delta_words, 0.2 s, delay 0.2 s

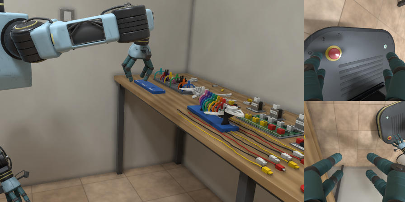R -47 233 1158, -8 98 16, -91 -1 -42, 44, tips 19 -30 131, 19 30 131, -19 30 131, -19 -30 131. L -525 828 1120, 49 85 -21, 57 -49 -65, 112, tips 19 66 131, 19 -66 131, -19 -66 131, -19 66 131. Base. Camera 1173, 1 27 96, 100 -5 0

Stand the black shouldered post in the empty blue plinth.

R right 0 open 1t500500500i500501500m500501500r500499500 L right 0 B614556498
